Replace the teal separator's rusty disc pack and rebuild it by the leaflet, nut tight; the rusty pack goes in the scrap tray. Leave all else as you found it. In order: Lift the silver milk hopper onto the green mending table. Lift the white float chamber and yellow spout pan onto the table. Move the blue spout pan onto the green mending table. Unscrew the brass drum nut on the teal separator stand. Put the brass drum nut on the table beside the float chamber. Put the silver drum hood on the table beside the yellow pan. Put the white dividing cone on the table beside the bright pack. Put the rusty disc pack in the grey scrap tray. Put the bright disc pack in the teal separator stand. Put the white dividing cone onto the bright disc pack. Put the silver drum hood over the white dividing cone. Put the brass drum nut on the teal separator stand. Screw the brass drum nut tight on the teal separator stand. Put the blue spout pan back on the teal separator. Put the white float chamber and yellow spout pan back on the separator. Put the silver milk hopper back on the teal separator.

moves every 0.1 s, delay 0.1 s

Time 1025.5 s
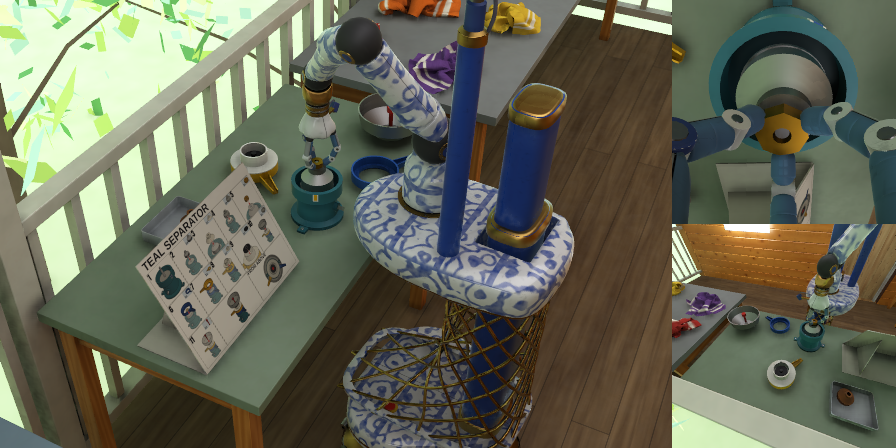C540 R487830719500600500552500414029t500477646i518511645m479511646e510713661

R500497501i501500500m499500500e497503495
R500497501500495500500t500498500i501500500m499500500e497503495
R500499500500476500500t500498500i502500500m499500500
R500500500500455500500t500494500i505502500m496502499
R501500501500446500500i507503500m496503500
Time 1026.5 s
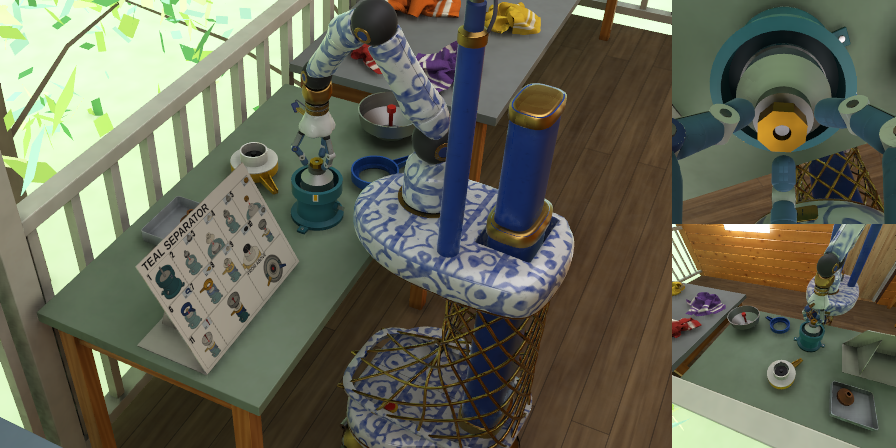C540 R487829719500600500594500535046t500469647i527516647m473515646e519707673

R500500500500444500500
R500499500500444501500
R500499500500444501500
R501500500500444500500
R500500500500444500500
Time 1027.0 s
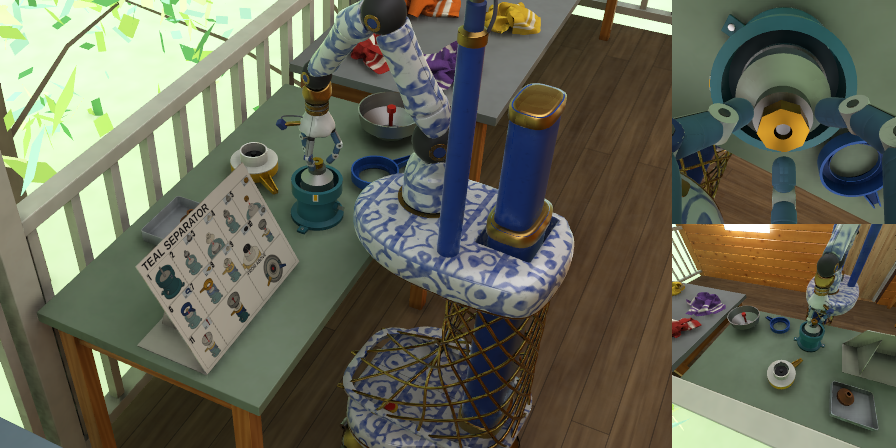C540 R487829719500600500517500599047t500469647i527516647m473516646e524705680

R500500500500443500500
R500500500500443500500
R500500500500443500500
R500500500500444500500
R500500500500444500500
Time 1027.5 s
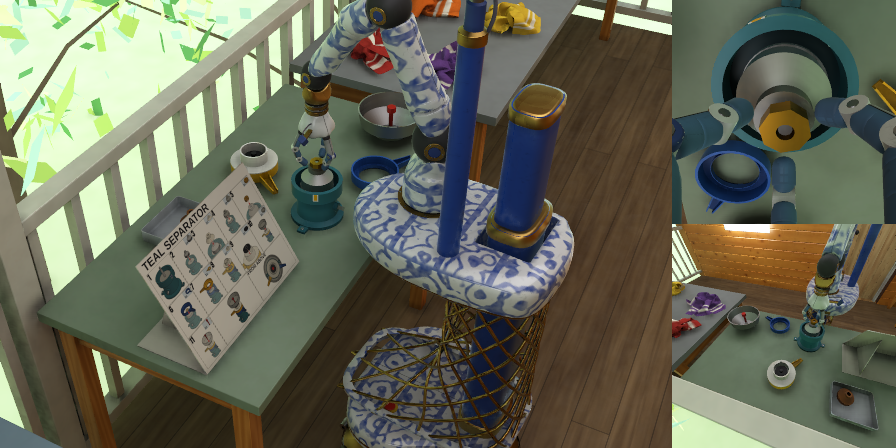C540 R487829719500600500423500564047t500469647i527516647m473516646e527704684

R500500500500444500500
R500499500500444500500
R500500500500444500500
R500500500500443500500
R500500500500443500500
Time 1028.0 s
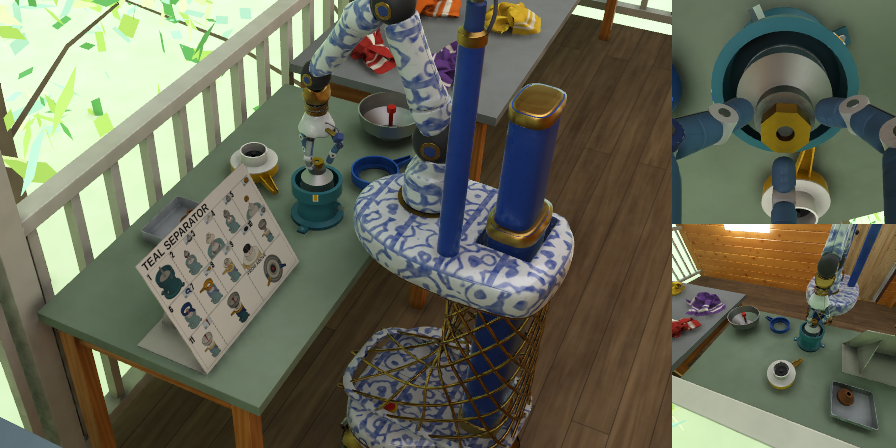C540 R487829719500600500406500466047t500469647i527516647m473516646e529704688

R500500500500443500500
R500500500500444500500
R500500500500444500500
R500500500500444500500
R500500500500443500500
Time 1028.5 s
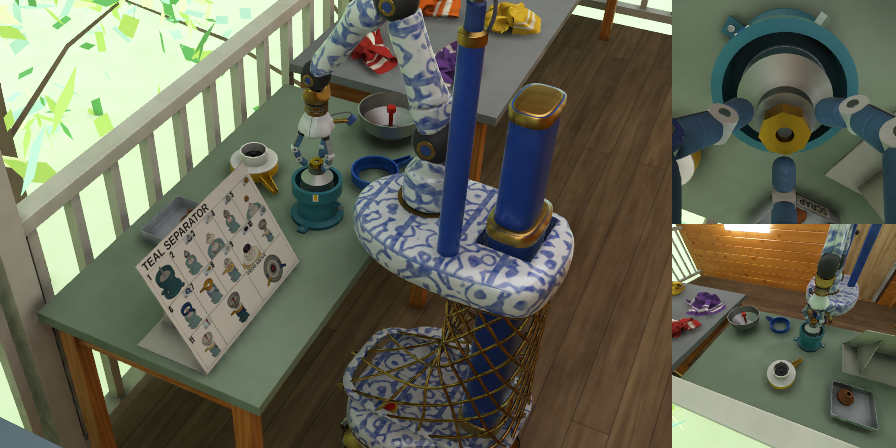C540 R486829719500600500482500402047t500469647i527516647m473516646e531703691

R500500500500443500500
R500500500500444500500
R500500500500444499500e502500503
R500500500500448499500
R500500500500467500500
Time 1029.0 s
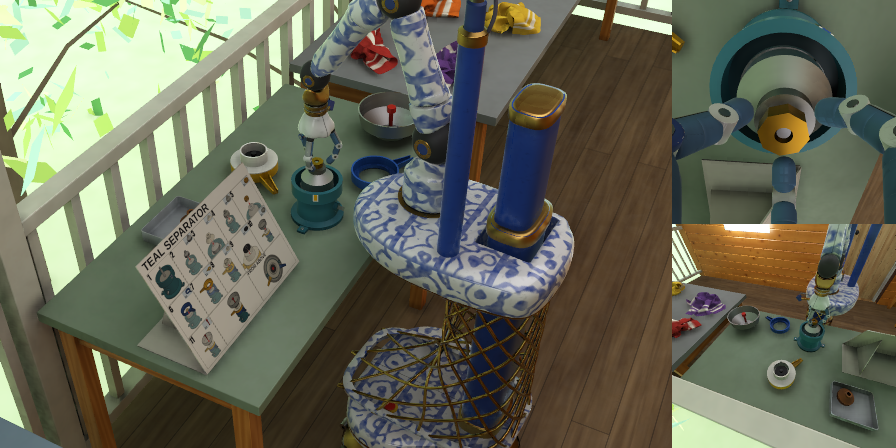C540 R486829719501600500575500434047t500469647i527516647m473516646e533704694

hold
R501499500500498500500
hold
R500500500
Rt500503500i498498500m502499500
Rt500508500i493496500m507496500
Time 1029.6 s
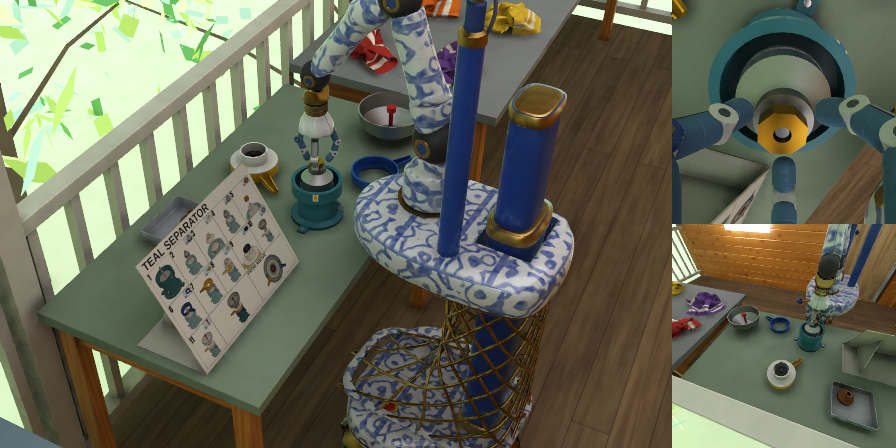C540 R486829719500600500582500442047t500469647i527516647m473516646e533704694

Rt500512500i490494500m510494500
Rt500512500i489494500m510494500
Rt500502499i497499499m502499499
Rt500509494i489494493m512493493
Rt500518490i479488486m522487486
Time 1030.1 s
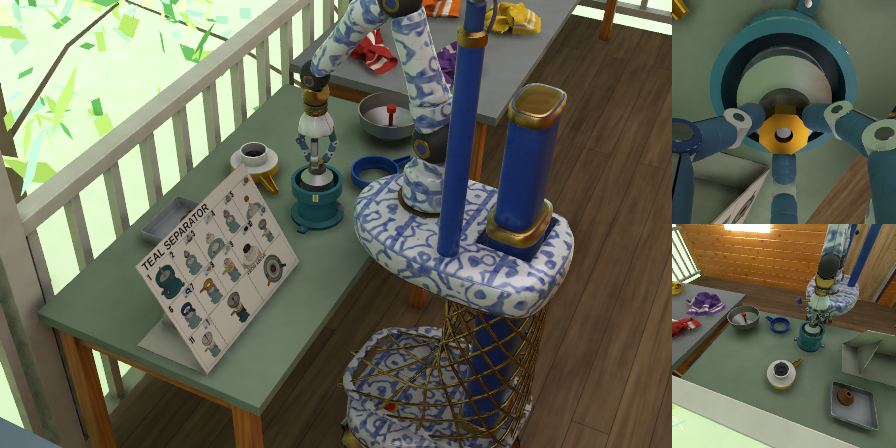C540 R486829719500600500582500442030t500476647i519511646m479512646e533704694

Rt500523488i475485483m527484482
R500499500500504500500t500521489i476486484m526485483
R500499500500523500500i476487485
R500499500500544501500m525485484
R501498500500554501500i475488485m524484484
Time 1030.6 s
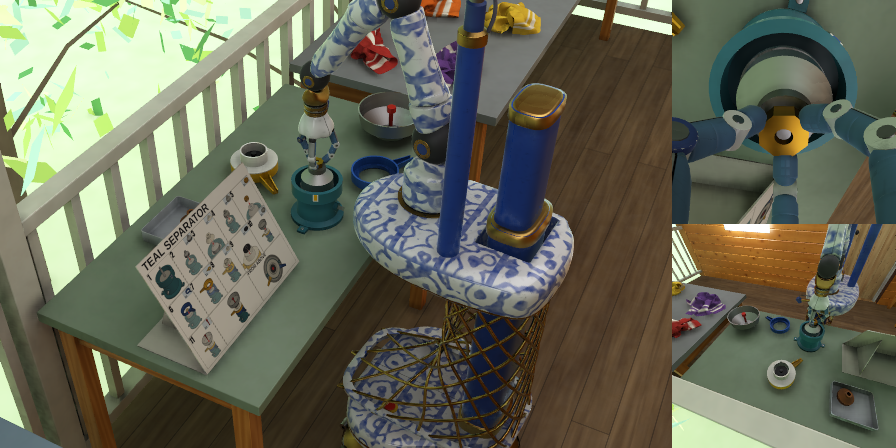C540 R486830719500600500559500419027t500478645i519509645m481512645e532704694

R500498500500556500500
R500499500500557500500
R500498500500557500500
R500498500500557500500i475489485m524482484
R500499501500557500500
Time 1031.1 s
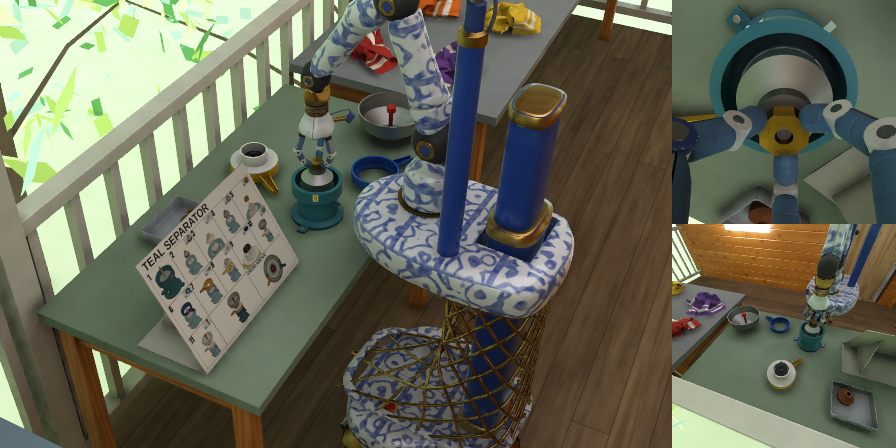C540 R487830719500600500460500409027t500479645i519509645m481512645e531704691

R500498501501557500500
R500498501500556500500
R500499501500556500500
R500498501500557500500
R500498501500557500500i474490485m523481484
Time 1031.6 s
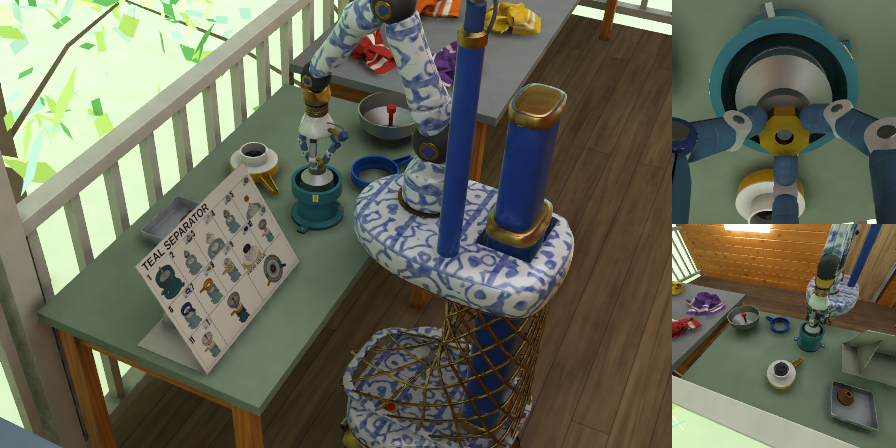C540 R487830719500600500401500489027t500479645i519509645m481512645e529704688

R500499502500556500500e495500491
R501499502500557500500
R501498502500557500500
R501499502500556500500
R501499502500557500500
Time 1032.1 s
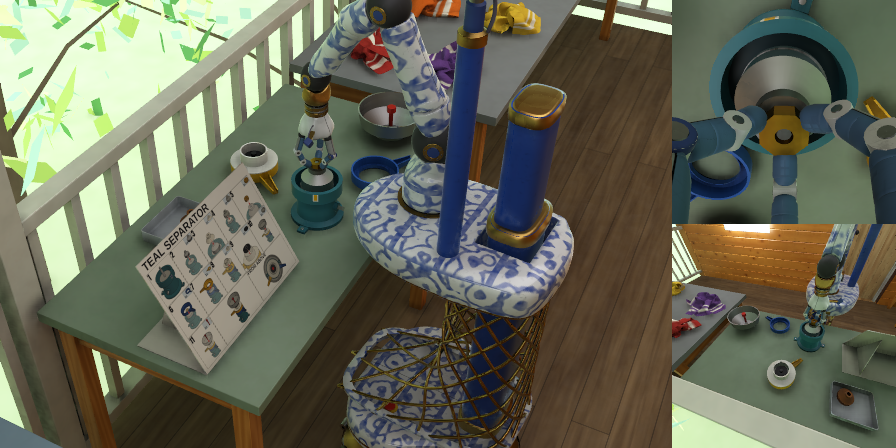C540 R486830719500600500441500580027t500478645i519510645m481512645e526704684

R502499501500557500500
R502499501500557499500
R502499501500556499500e492502489
R502499501500557500500
R502499501500557500500
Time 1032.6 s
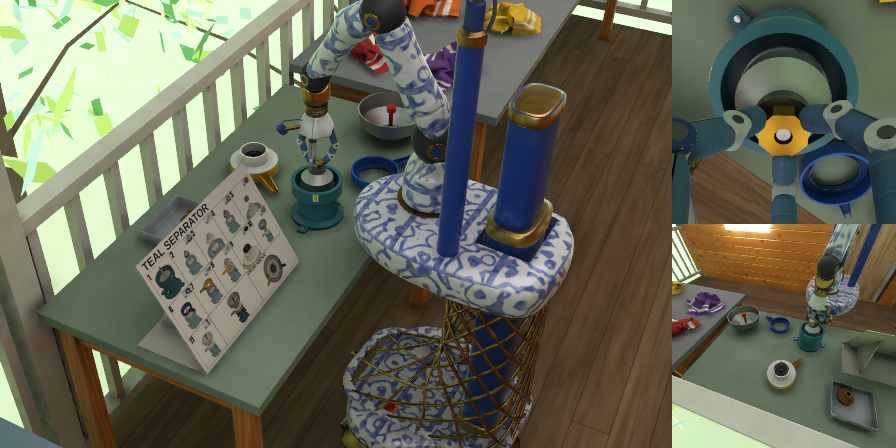C540 R486830719500600500540500592027t500478645i519510645m481511645e523705679

R502499501499556500500t500520490i474491485m523481483
R502499500499556500500
R502499500500557499500
R502499500500557499500e489506482
R502499499500557500500
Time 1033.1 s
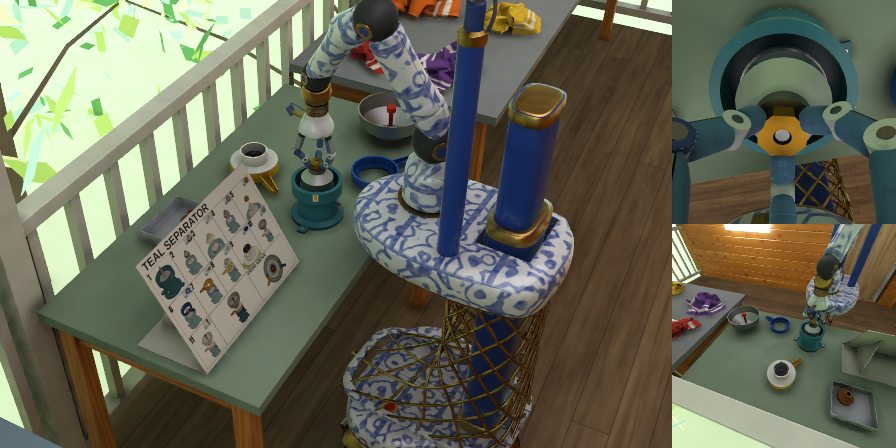C540 R487830720500600500599500512027t500478645i517510645m479510645e518707672

R501499499499556500500
R501499499499556500500
R500499499499556499500
R500498499499553499500e482514477
R499498499500534500500i476490486m526483483
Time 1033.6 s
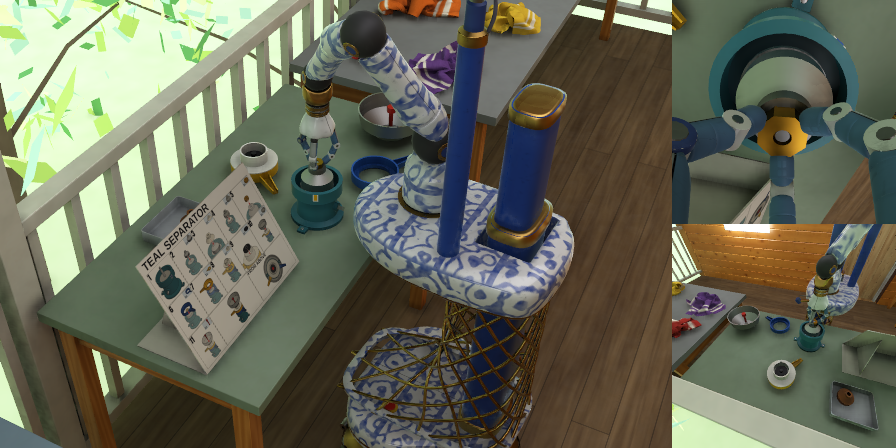C540 R488830720500600500562500421027t500478645i517511645m479510645e510713663

hold
hold
hold
R499498500t500510496i487495494m514490493
Rt500501500i499500500m500499500
R499497500t500499500i501500500m499500500
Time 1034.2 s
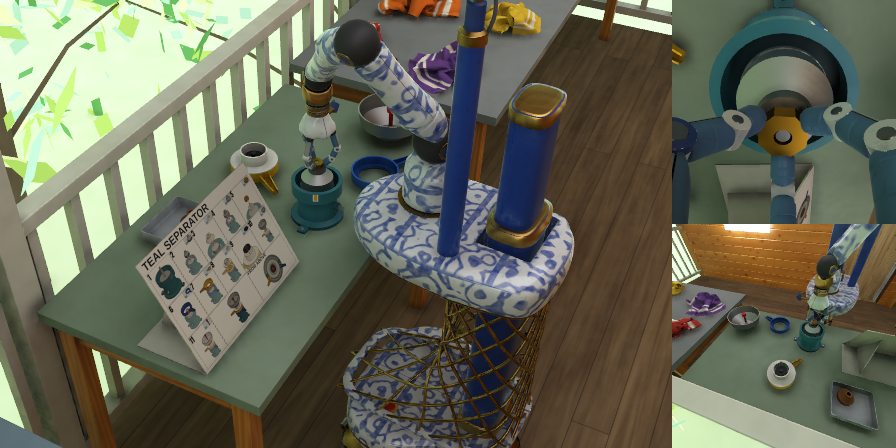C540 R488830720500600500552500415029t500477646i518511645m479511646e509714661

R500497500500496500500t500498500i501501500m499500500
R500499499500476500500t500498499i501500499m499501499
R500500499500455500500t500498499i501501499m498501499
R500500500500446500500t500494500i506503500m496503500
R501500501501444500500i508504501m496503501
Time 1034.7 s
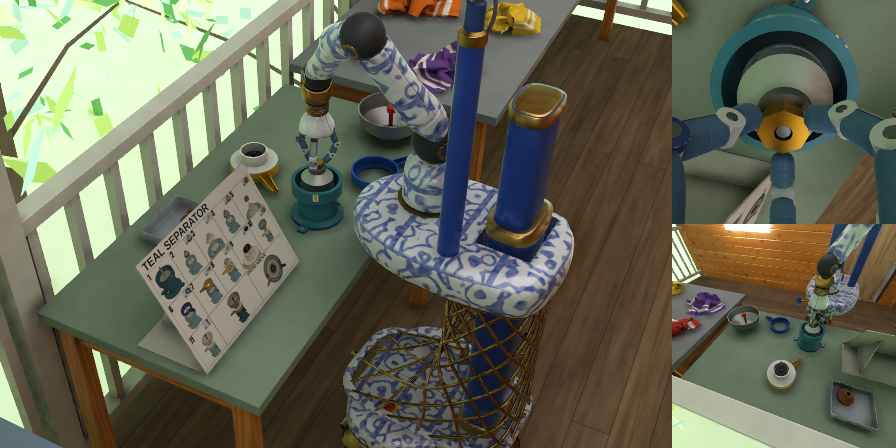C540 R487830719500600500589500454037t500473645i522513645m476513645e514710666

R501500501501443500500t500496501i506503501m497503501
R500500500500443500500t500498501
R500499500500444500500
R500499500500444501500
R501500500500443501500
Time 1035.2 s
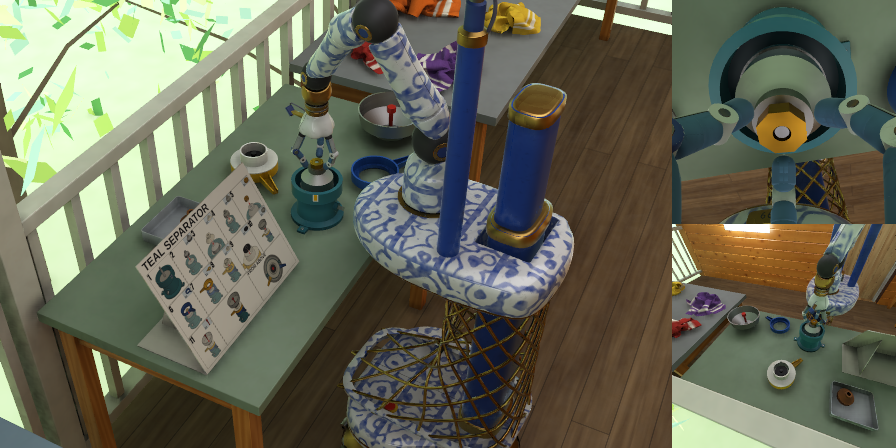C540 R487829719500600500585500553046t500469646i527516646m473515646e520706675

R500500500500443500500
R500500500500444500500
R500500500500444500500
R500500500500444500500
R500500500500444500500
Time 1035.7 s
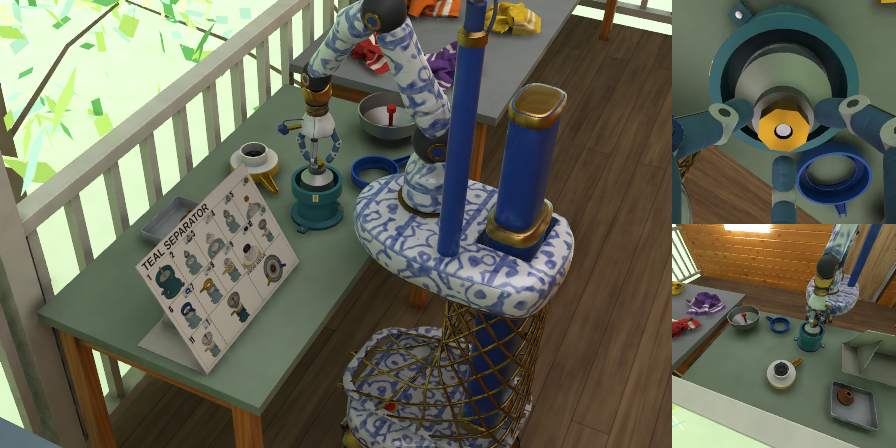C540 R487830719500600500496500600046t500469646i527516646m473515646e524705681

R500500500500443500500
R500500500500444500500
R500500500500444500500
R500500500500443500500
R500499500500443500500
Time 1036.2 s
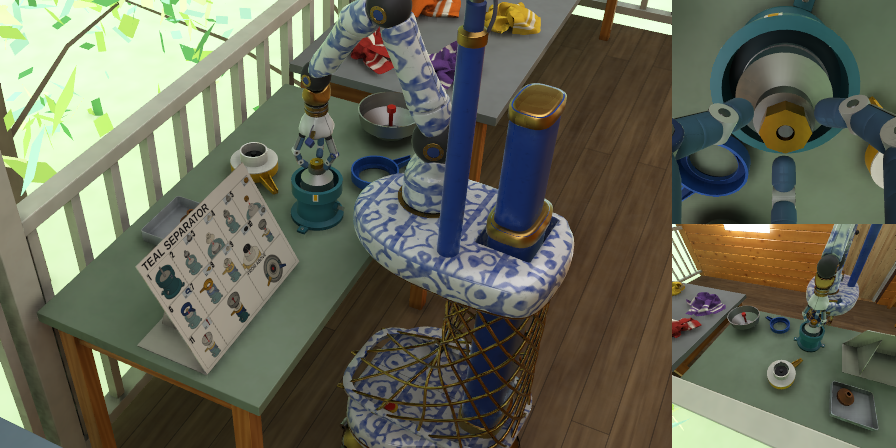C540 R487830719500600500412500547046t500469646i527516646m473515646e527704685

R500499500500444500500
R500500500500444500500
R500501500500443500500
R500500500500443500500
R500500500500443500500
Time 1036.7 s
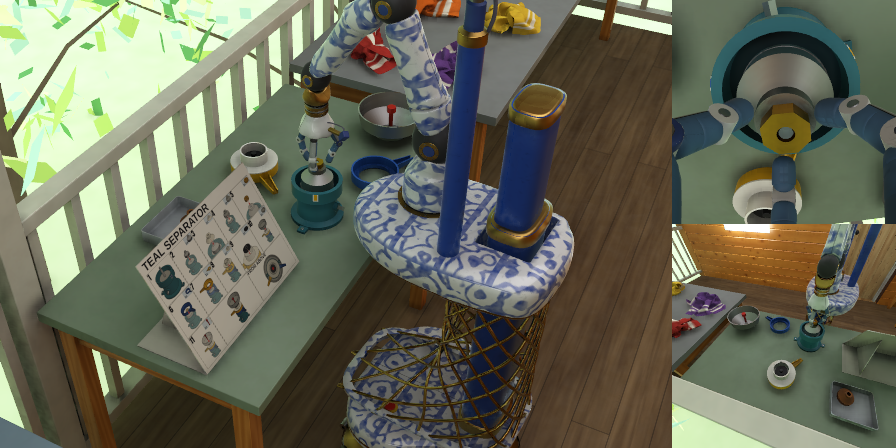C540 R487830719500600500415500447046t500469646i527516646m473515646e530704689

R500500500500444500500
R500500500500444499500
R500500500500443499500
R500500500500444500500
R500500500500444500500
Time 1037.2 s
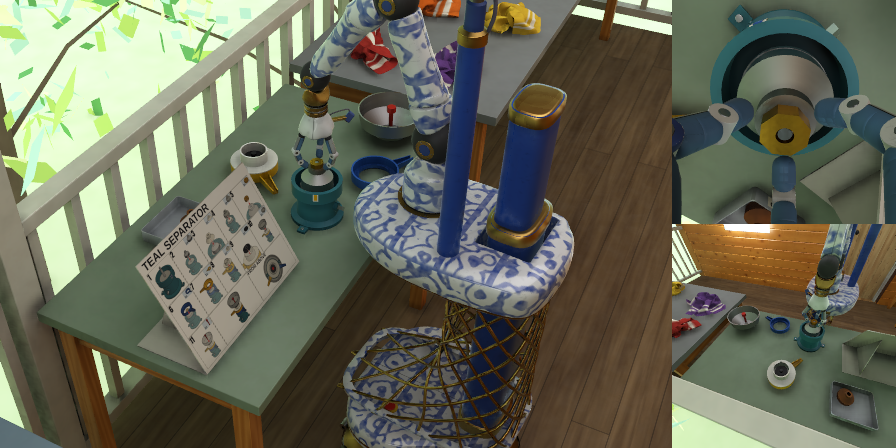C540 R486830719500600500503500400046t500469646i527516646m473515646e532704693

R500500500500444500500e502500503
R500500500500444500500
R500500500500447499500
R500500500500467499500
R500500500499488500500
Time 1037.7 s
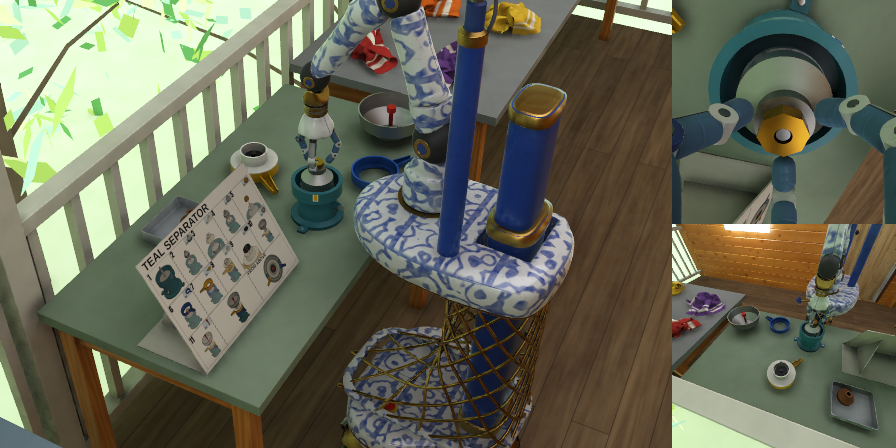C540 R486830719501600501581500441046t500469646i527516646m473515646e533704695

hold
R501500500500500500500
R500500500
hold
Rt500503500i499499500m502499500
Rt500505500i497498500m504498500
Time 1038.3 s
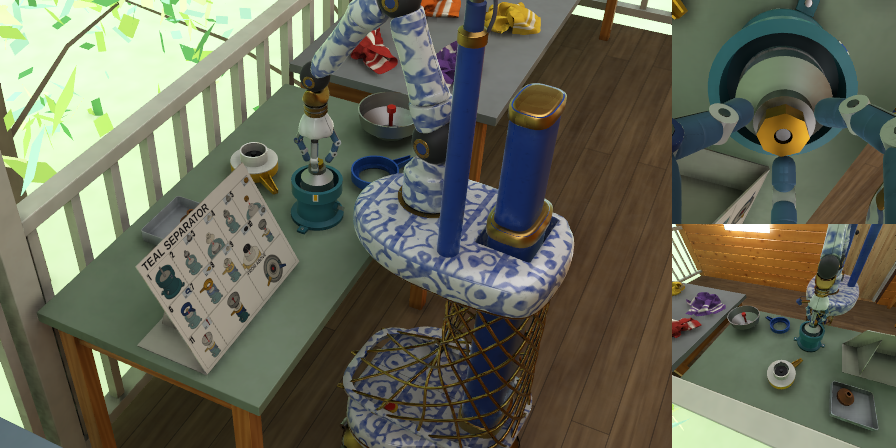C540 R486830719500600500582500442046t500469646i527516646m473515646e533704695

hold
Rt500505500i497498500m504498500
Rt500505500i497498500m504498500
Rt500505500i497498500m504498500
Rt500505500i497498500m501499500
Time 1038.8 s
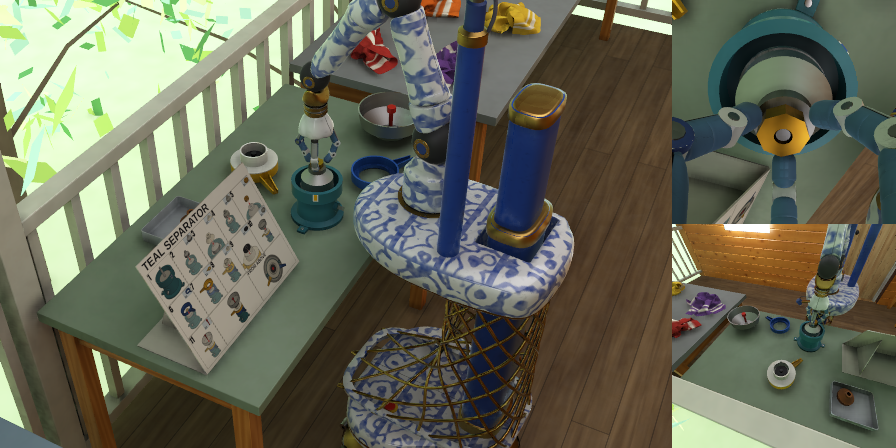C540 R486830719500600500582500442035t500476647i523513646m478513647e533704695

Rt500499500i497498501m499500500
Ri497498501
Ri496498501
Ri497499500
Rt500512495i486492492m515492493
Rt500520491i477487485m524486487
Rt500521490i475486484m525486486
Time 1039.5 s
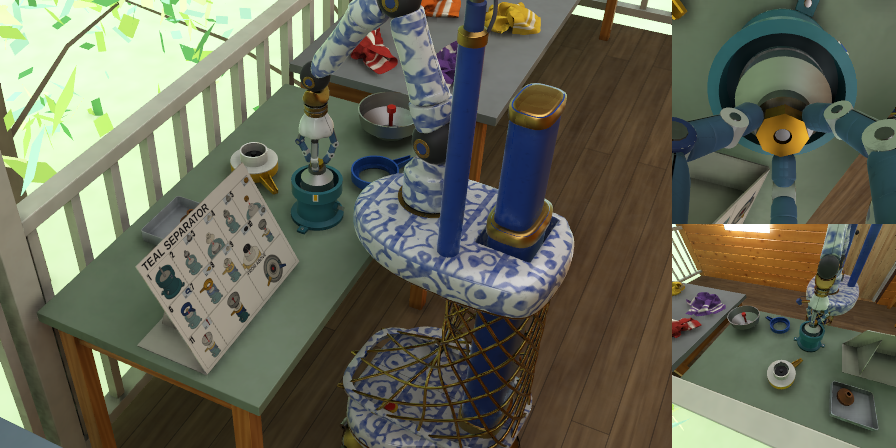C540 R486830719501600500582500442029t500477646i518511647m479512646e533704695

R500499500500504500500t500523488i472484481m527484483
R500499500500523500500t500526486i469481477m531481479
R500499500500543501500m530481479
R500499500501553501500t500527485i467480475m532480477
R500499500500555500500t500530482i464478470m535477473
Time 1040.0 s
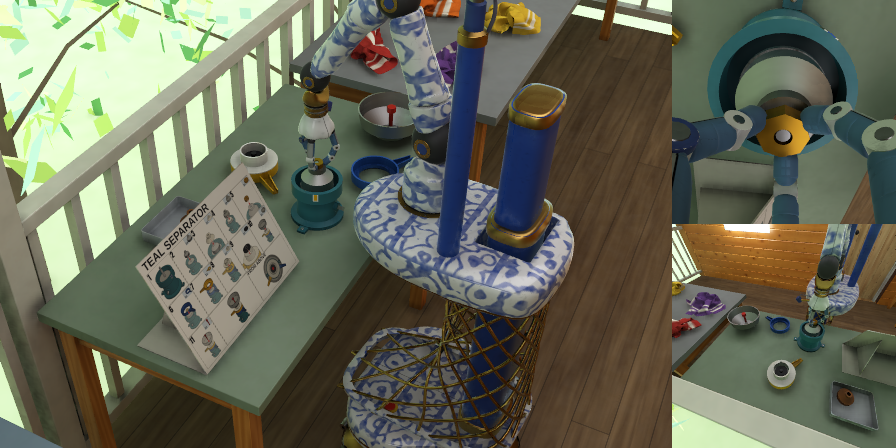C540 R486830719500600500551500414027t500479646i518511646m481513645e532704693

R500499501500555500500t500533479i461477465m538476468
R500499501500556500500t500535477i459476462m539475465
R500499501500556500500
R500499501500555500500
R500499501500555500500
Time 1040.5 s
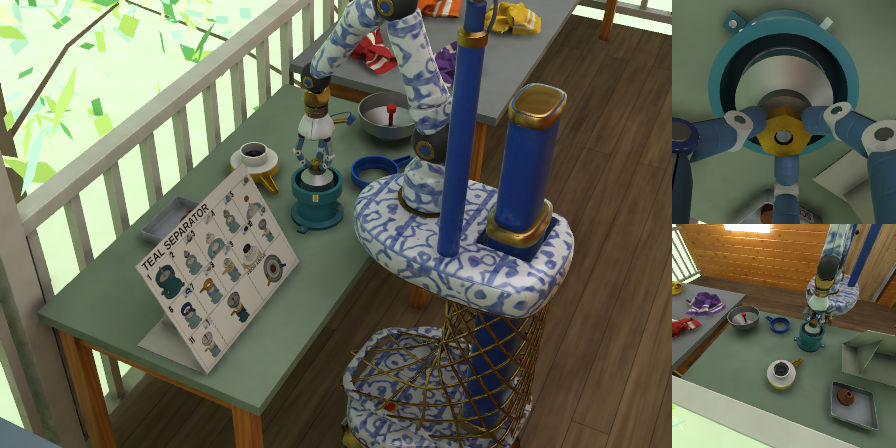C540 R487830719500600500453500412027t500479645i518511646m482513645e530704691

R500499501501555500500
R500499501501556500500
R501499501500555500500
R501499502500556500500m537473465
R501499502500556500500
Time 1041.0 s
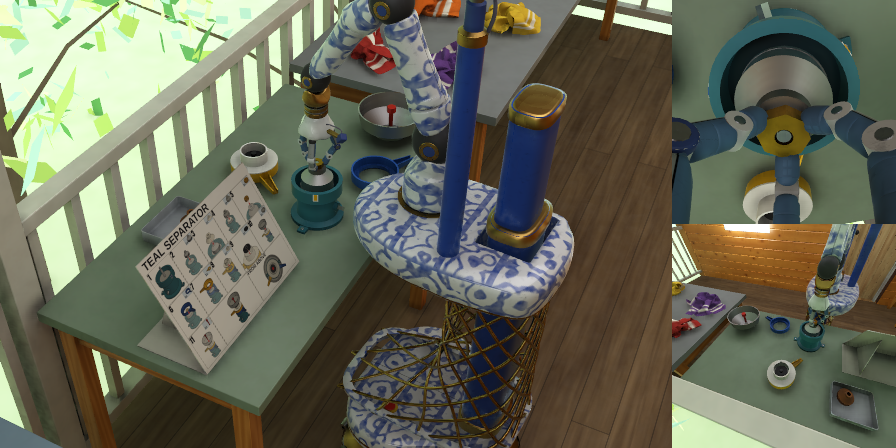C540 R487831719500600500400500493027t500479645i518511646m482513645e528704687

R501499502500556500500
R501499502500556500500
R502499502500555500500e495501489
R502499501500555500500
R502499501500556500500
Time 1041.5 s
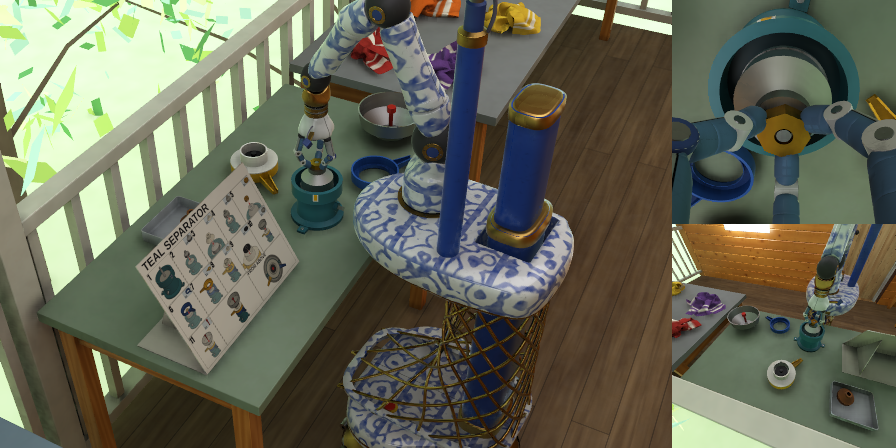C540 R487831719500600500442500582027t500479645i518511646m482513645e525705683

R502499501500556499500
R502499501500555499500
R502499501500555500500
R503499501500556500500
R502499501500554499500
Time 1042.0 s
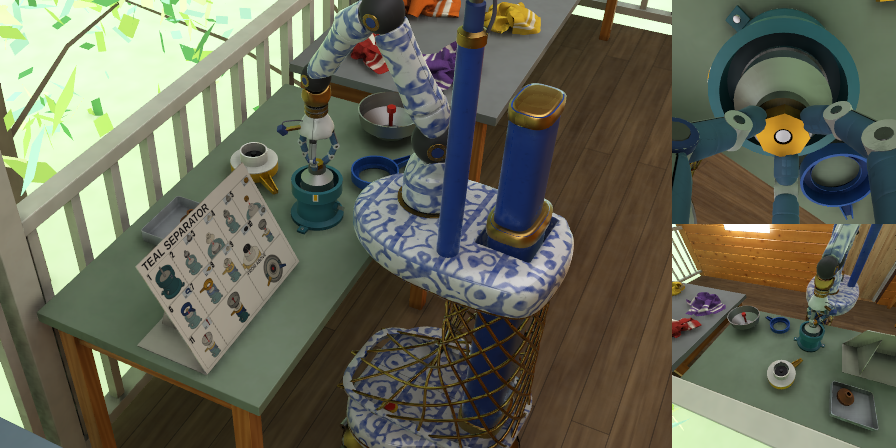C540 R487831719500600500540500592026t500479645i518510646m482512645e522706679

R502499501500545499500i459477463m536473466
R502499500500535500500
R502499500499530500500e494502491
R502499500499529500500
R501499500500529499500
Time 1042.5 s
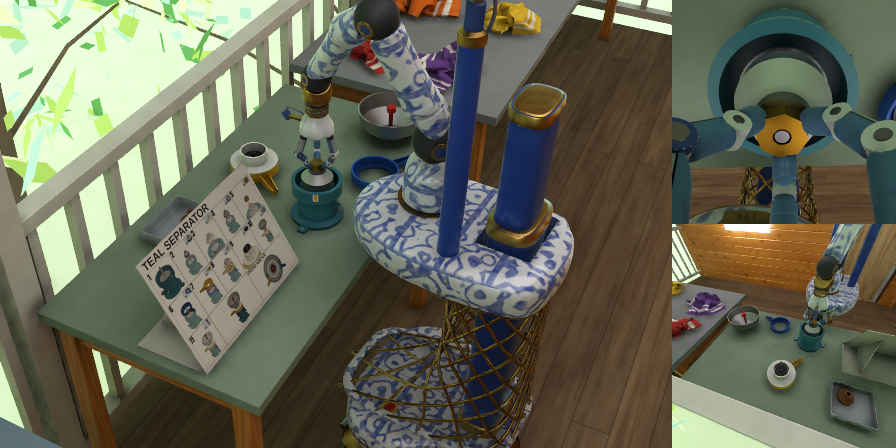C540 R487831720500600500591500541026t500478645i517511646m481511645e519707674

R501499500500529499500t501535477i461476464m538475466
R501499500500529500500
R501498499500529500500t501533479i464476468m537476469
R501498499500529500500t501528484i469479475m531478476
R500499500499527500500t501528484i470480476m530479477
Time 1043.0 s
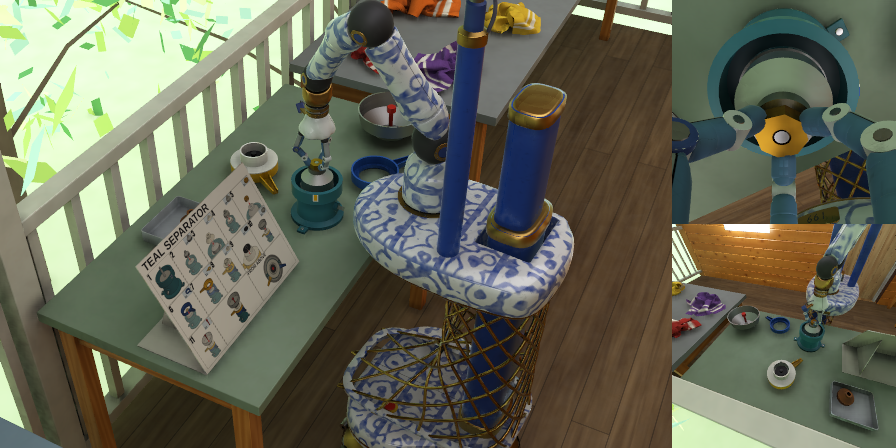C540 R487831720500600500599500489027t500478645i517510646m481511645e516709670

R500498500499517500500t501528485i470480477m529479478
Rt501527486i471481479m528479480
Rm528479479
hold
hold
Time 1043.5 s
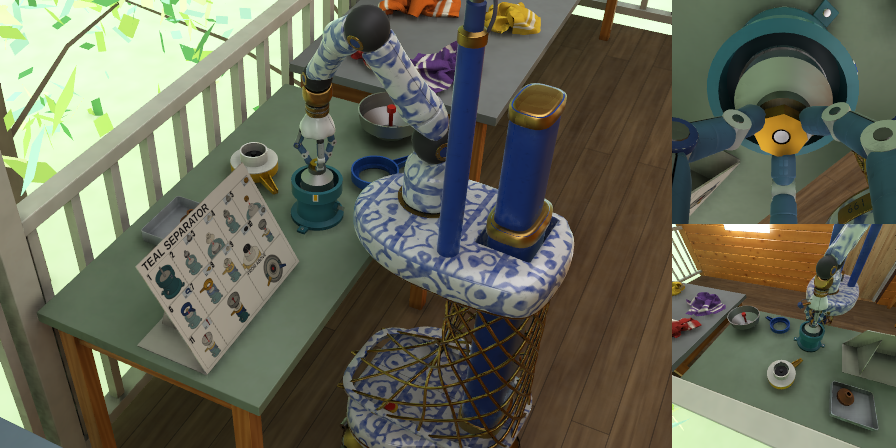C540 R487831720500600500595500469027t500478646i517510646m480511646e515709669

Rt501529483i470480476m531479476
R500499500500507500500t501534479i465477469m536476470
R500499500500519500500t501536476i462475464m539475465
R499498500500521500500t501534478i464476468m537476468
R499498500500511500500t501529483i469479476m531478476
Rt501528484i470479476m530478477
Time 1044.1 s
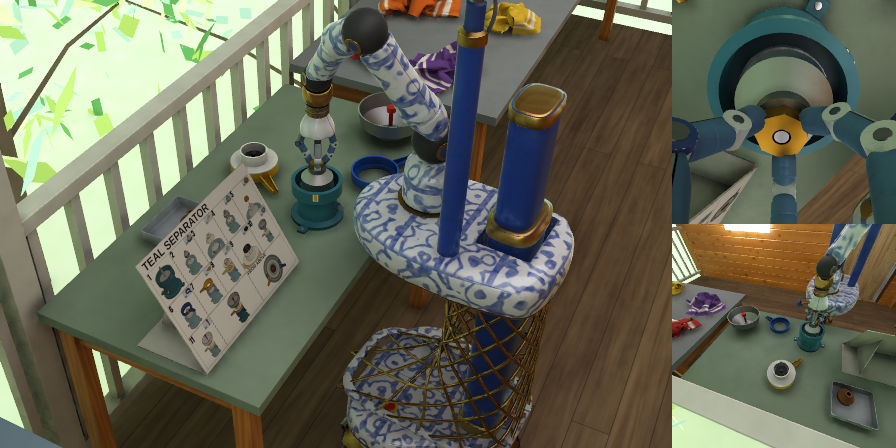C540 R487831720500600500586500449027t500478646i517510646m481512645e513710666

Rt501532481i466478472m533476473
Rt501535478i463476467m537475468
R499499500500507500500t501536476i462475464m538474465
R499498500500519500500t501536476
R499498500500520500500t501536476
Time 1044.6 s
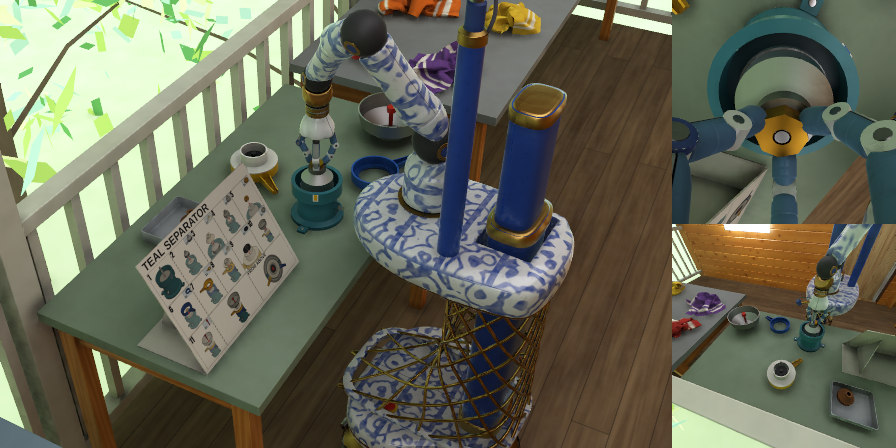C540 R487831719500600500578500438027t500478646i517510646m481511645e512711665

R499498500500511500500
hold
hold
Rt501529484i469479476m531479477
R499497501t500510496i488492494m512492494
Rt500499500i500500501m500500501
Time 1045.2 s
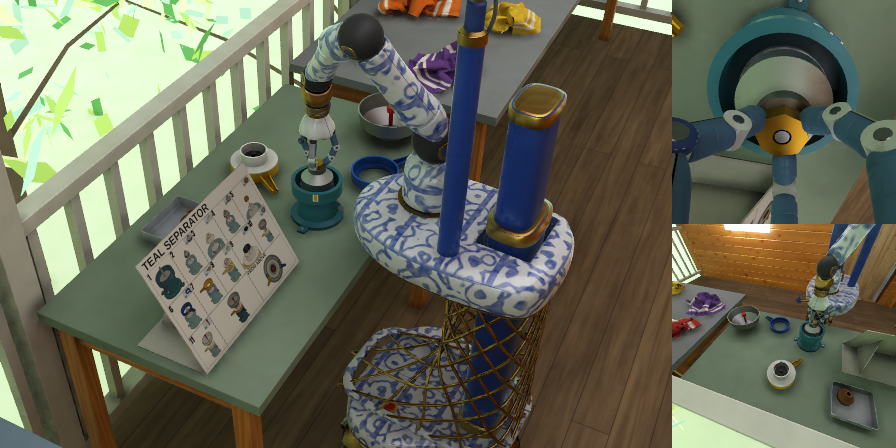C540 R487831719501600500572500430027t500478646i518511646m481512646e511712664

R499497500500497500500t500499500i501500500m499500500
R500498500500482500500t500498499i501500499m499500499
R500499500500465500500t500498500i501500499m499500499
R500500501500457500500t500494500i505502499m495503500
R500500500500456500500t500492500i508503499m494503500
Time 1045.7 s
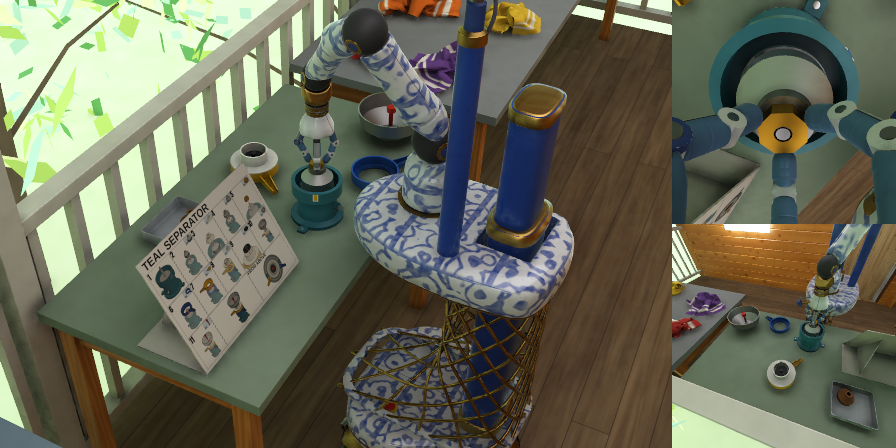C540 R487830720501600500594499466035t500474646i521513646m478513646e515709668

R501501500500456501500t500494501i507503500
R501501500500456501500t500498500i504502500m497501500
R500500500500456500500t500500501
R500500500500459500500
R500500500500474500500
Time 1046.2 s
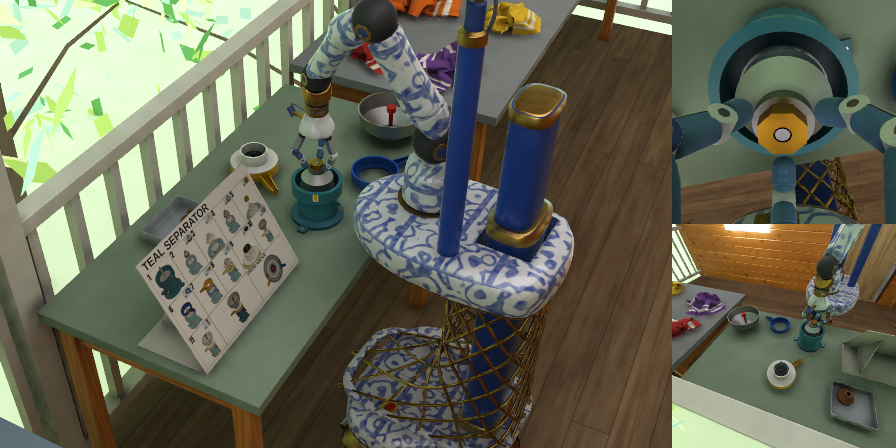C540 R487831719500600500590500544047t500468647i527516646m473515646e519707675

hold
Rm500500501
hold
Rt500503500i498499501m502499501
Rt500506500i496498501m505498500
Ri496498500m505497500
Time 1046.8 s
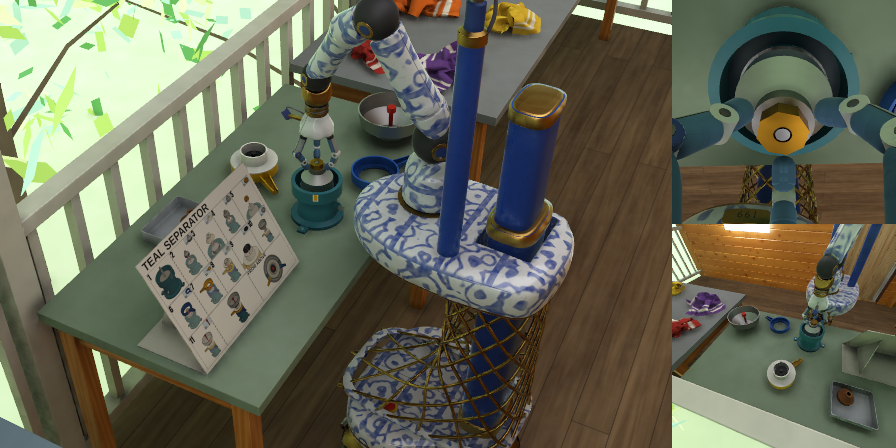C540 R487830719500600500586500551045t500470647i527515647m473515647e520706675

Rt500506500i495497500m505497500
Rt500506500i495497500m505497500
Rt500501500i495497500m505497500
Ri495497500m505497500
Ri495497499m501500499
